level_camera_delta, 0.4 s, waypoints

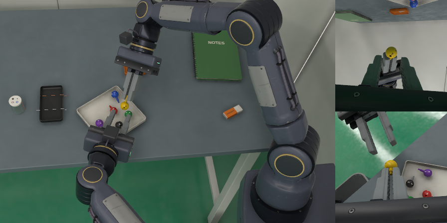R -22 936 633, -23 64 -73, -87 20 45, 5. L -40 938 565, 22 26 94, -97 -7 24, 30. Camera 1091, 7 84 53, 100 -9 0

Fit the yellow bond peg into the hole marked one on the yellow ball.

R500500499499499500495 L502502509500500500500
